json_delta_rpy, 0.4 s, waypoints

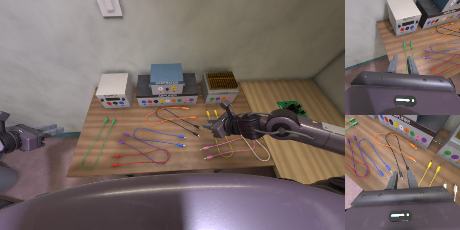R 402 -180 935, 49 41 -77, 64 -76 0, 26. L 386 452 987, 65 -31 -69, -42 -91 0, 26. Base. Camera 121 -3 1476, 53 -3 -85, -6 -100 0

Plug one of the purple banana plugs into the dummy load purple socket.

{"right": {"position": {"x": 11.1, "y": 162.2, "z": -29.0}, "rotation": {"roll": -2.6, "pitch": 3.2, "yaw": 9.2}}, "left": {"position": {"x": 0.2, "y": 0.5, "z": -0.3}}}
